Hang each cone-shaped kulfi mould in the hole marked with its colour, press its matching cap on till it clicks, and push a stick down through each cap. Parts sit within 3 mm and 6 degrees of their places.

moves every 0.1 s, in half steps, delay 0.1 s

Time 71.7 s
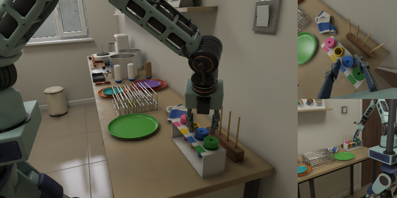C522 R536583400511590542597500477054e455473375

R525452532496488500500
R539448547494484501500
R546446559493482500500
R552454569493480500500
R551470572494480501500
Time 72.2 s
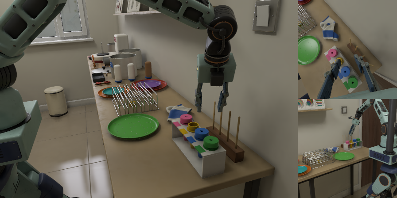C522 R547569413504593537600499492054e460478384

R544490567494482501500
R532504555496486500500
R519510537497492499500
R510510522500496500500
R504506511
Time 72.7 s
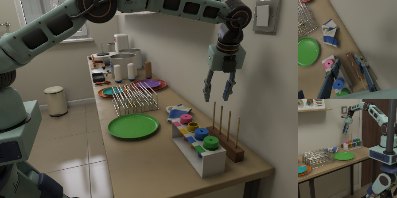C522 R555568426498594534600500503054e469492393

R502502503
hold
hold
hold
R502516499499498498468
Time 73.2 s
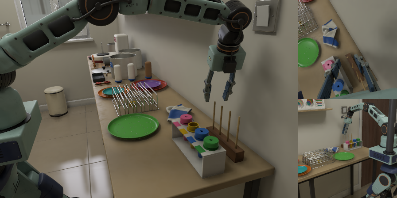C522 R555569427499594534600500503054e469492393

R500532500
R499536505
R501532509
R500522507
R500516504
